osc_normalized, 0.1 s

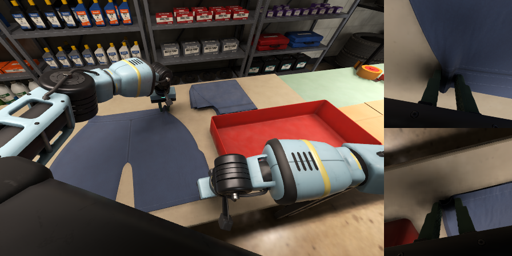R 351 11 836, 12 14 -98, -50 87 6, 24. L 679 324 836, 13 12 -99, -50 87 4, 24. Base. Head 17 49. Camera 175 23 1338, 63 20 -75, 30 -96 0

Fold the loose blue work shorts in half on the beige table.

[-0.005, 0.007, 0.001, 0.000, 0.000, 0.000, 0.66, -0.004, 0.011, 0.005, 0.000, 0.000, 0.000, 0.67, 0.000, 0.000, 0.000, 0.000, 0.000]
